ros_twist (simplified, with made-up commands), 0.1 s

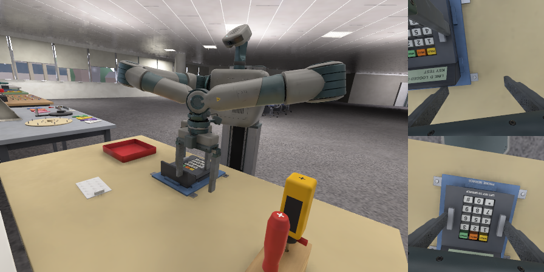R 468 -18 56, 0 0 -100, 19 98 0, 125. L 615 71 65, 1 -2 -100, 15 99 -2, 128. Base. Camera 1103 351 376, -85 -44 -27, -47 88 5

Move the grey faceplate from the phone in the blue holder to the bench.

right_twist: {linear: {x: 0.003, y: 0.002, z: 0.033}, angular: {x: 0.00, y: 0.00, z: 0.00}}
right_gripper: {position: 0.115}
left_twist: {linear: {x: 0.000, y: 0.000, z: 0.000}, angular: {x: 0.00, y: 0.00, z: 0.00}}
left_gripper: {position: 0.128}
cmd_vel: {linear: {x: 0.000, y: 0.000}, angular: {z: 0.00}}
